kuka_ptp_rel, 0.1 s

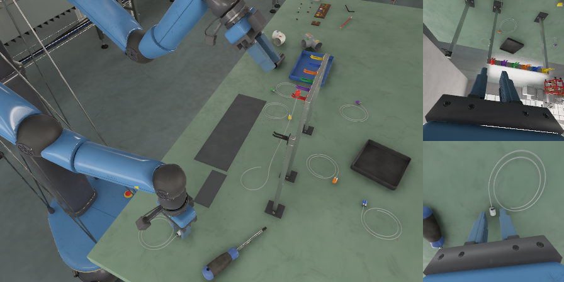R joints -7 39 48 0 -87 -65, 649 -143 22, 1 0 -100, -95 31 -1, 28. L joints -3 45 93 -1 -93 1, 760 183 380, 71 -1 -71, 2 100 0, 28. Torso joints 744. Camera 902 -429 766, -31 61 -73, 91 42 -3

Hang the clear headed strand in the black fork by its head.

R: PTP_REL {A1 0.00, A2 0.06, A3 -0.48, A4 0.00, A5 0.42, A6 0.00}
